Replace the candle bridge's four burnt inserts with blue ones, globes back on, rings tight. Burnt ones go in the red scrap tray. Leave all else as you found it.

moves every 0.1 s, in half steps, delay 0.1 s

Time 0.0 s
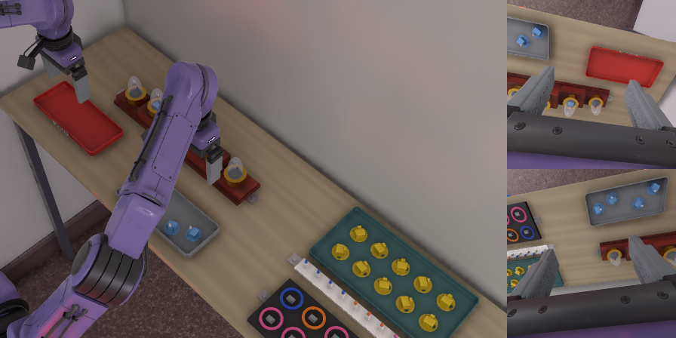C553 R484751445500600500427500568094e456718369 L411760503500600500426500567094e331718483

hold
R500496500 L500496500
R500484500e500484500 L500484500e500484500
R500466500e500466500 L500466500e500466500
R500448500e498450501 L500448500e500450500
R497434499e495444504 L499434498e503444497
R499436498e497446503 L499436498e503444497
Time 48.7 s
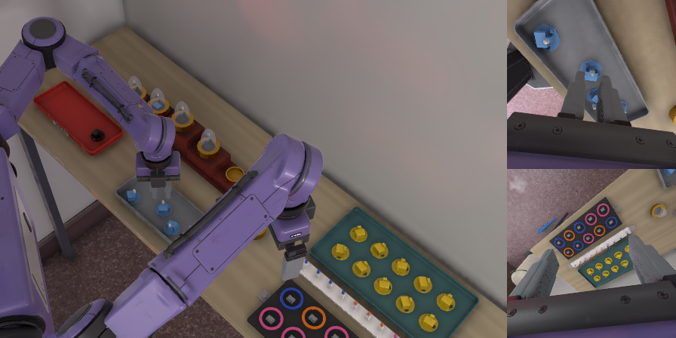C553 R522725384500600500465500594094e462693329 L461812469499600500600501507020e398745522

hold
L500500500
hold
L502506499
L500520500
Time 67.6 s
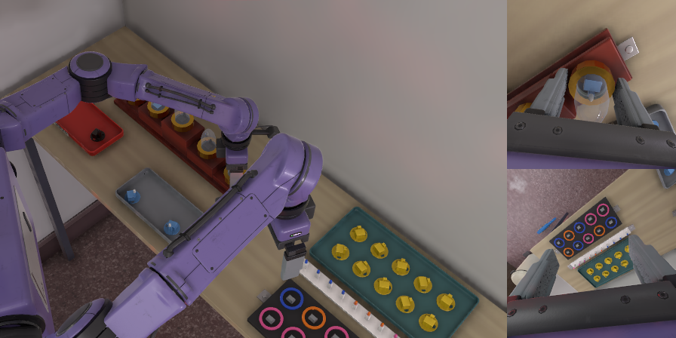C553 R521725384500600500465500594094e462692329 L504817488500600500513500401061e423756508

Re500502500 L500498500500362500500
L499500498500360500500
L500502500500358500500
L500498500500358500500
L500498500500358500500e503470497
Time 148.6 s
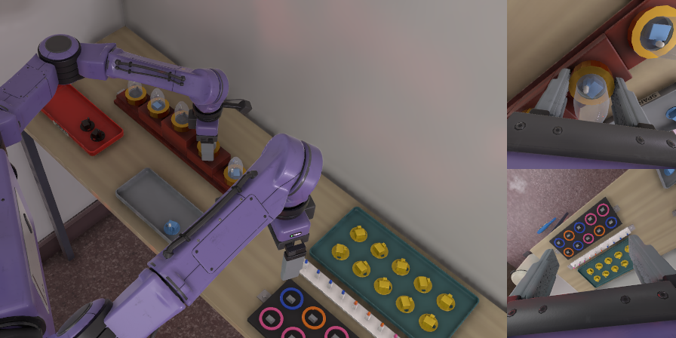C553 R521725384500600500465500594094e462694330 L487811504500600500495500400055e405754520

hold
hold
hold
L500500500500506500510
L500500500500506500507
L500500500500506500500
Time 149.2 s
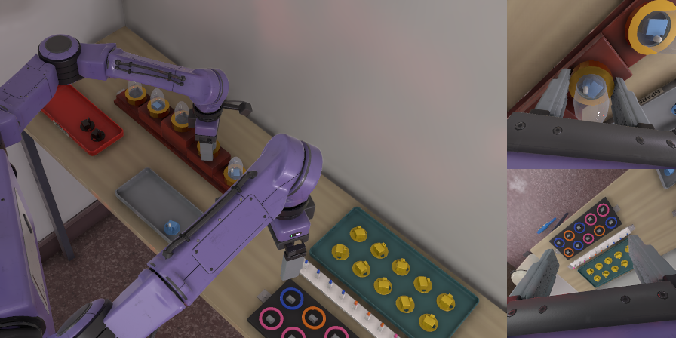C553 R521725384500600500465500594094e462694330 L487811504500600500490500400063e405755520

hold
L500496500
L500482500
L500464500
L498444501
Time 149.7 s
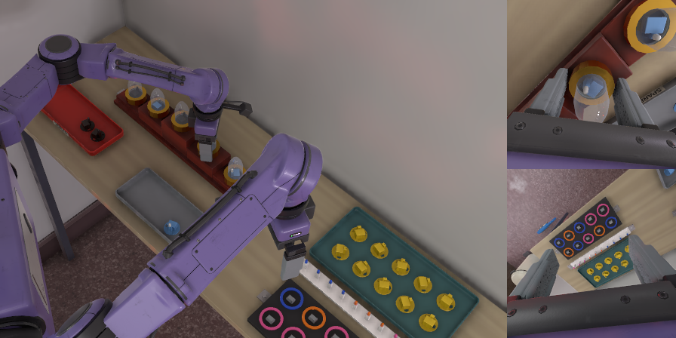C553 R521725384500600500465500594094e462694330 L488810504500600500488500401062e405754520

L495428504e499476503
L484420514e485474505
L471418527500502500500e476474510
L451424544e453476516
L439434557500504500500
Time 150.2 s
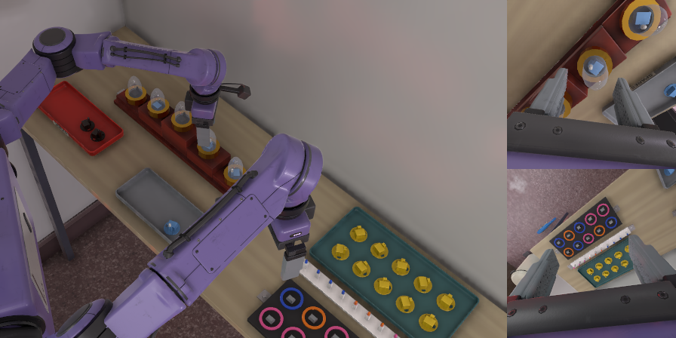C553 R521725384500600500465500594094e462693329 L485796506500600500487500401062e403749520

L433460563
L438484559
L450520546501502502500
L465548533
L480570517
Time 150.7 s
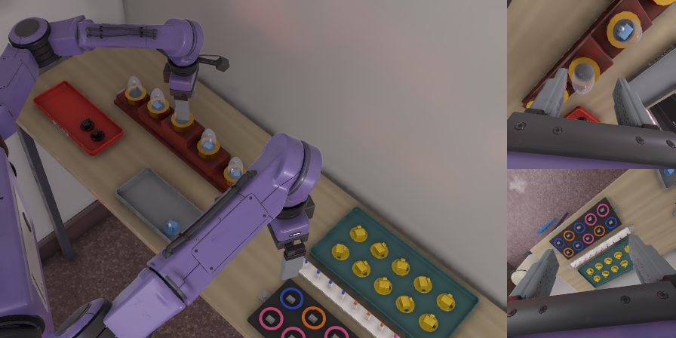C553 R521725384500600500465500594094e462693329 L473788518501600500485500401062e390747524

L492576509500502500500
L497568503
L500556500
L499534498
L499516498
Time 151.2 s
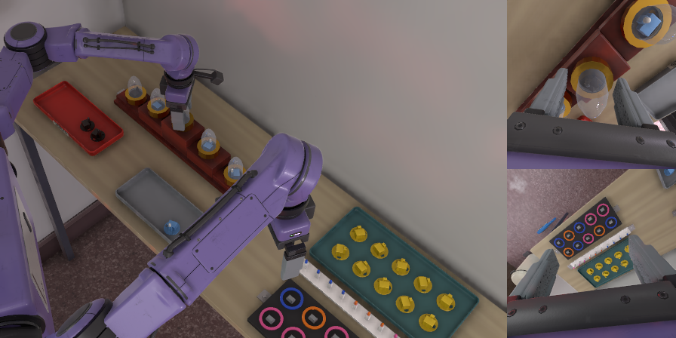C553 R521725384500600500465500594094e462693329 L470803520500600500484500401062e387751525

hold
hold
hold
L501500502500500500460
L501500502500500500460
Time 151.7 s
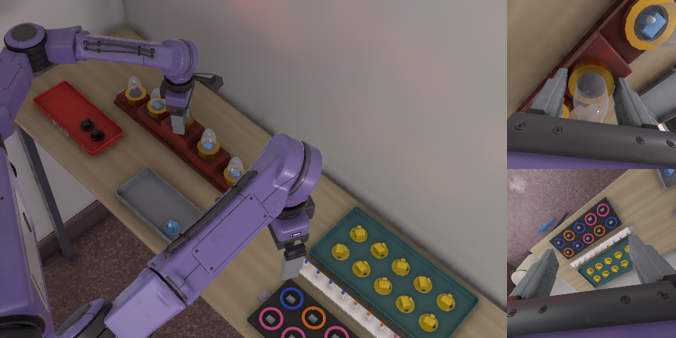C553 R521725384500600500465500594094e462693329 L470805520500600500484500401062e386752525

L502500499500500500460
L503500501500500500490
L503500501500484500490e504504499
L503500501500456500490
L501500502500420500500
L501500502500388500500
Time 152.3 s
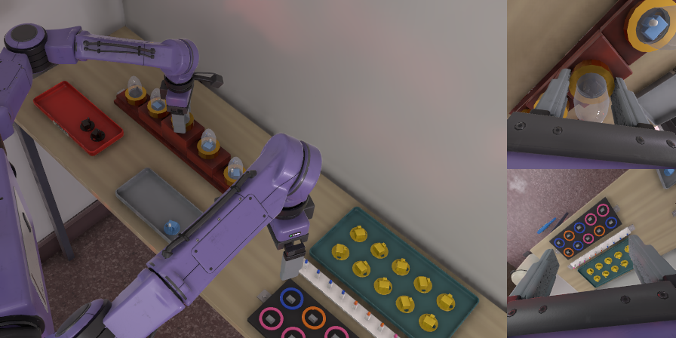C553 R521725384500600500465500594094e462693329 L470805520500600500492500400054e387752525

L501500502500368500500e498490501
L501500502500358500500
L503500501500356500500
L503500501499358498500e498494501
L501500502499358498500
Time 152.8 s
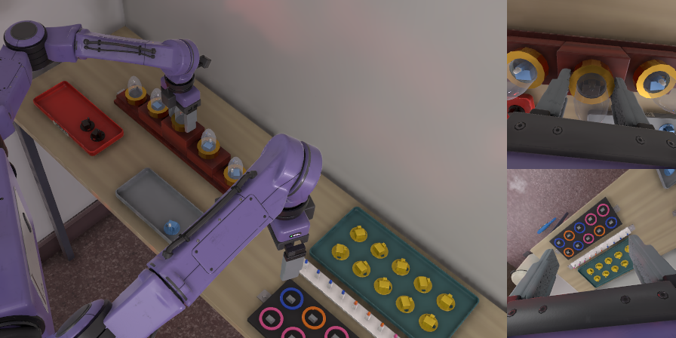C553 R521725384500600500465500594094e462693329 L470805520500600500573500432054e387750525

L501500502499358498500
L501500502499356498500
L501500502499358498500e500490500
L501500502499358498500
L501500502501358497500
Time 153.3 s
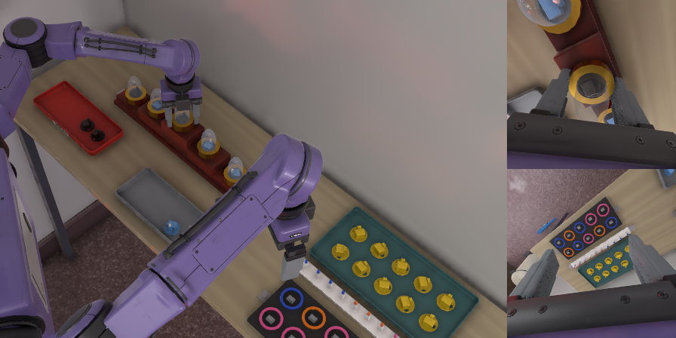C553 R521725384500600500465500594094e462693329 L470805520499600500596501529054e387747525

L501500502501358497500
L501500502501358497500e496490499
L501500502501360497500
L501500502502360499500
L501500502502358499500e500494500
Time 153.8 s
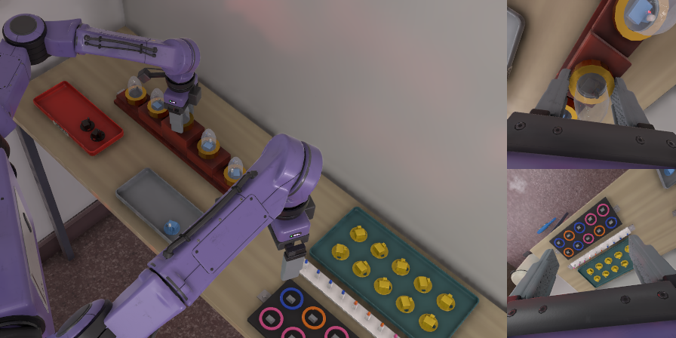C553 R521725384500600500465500594094e462693329 L471805520499600499524501597054e387745524

L500500500502358499500
L500500500502358499500
L500500500502360499500
L500500500502360499500
L500500500502360499500e499488498
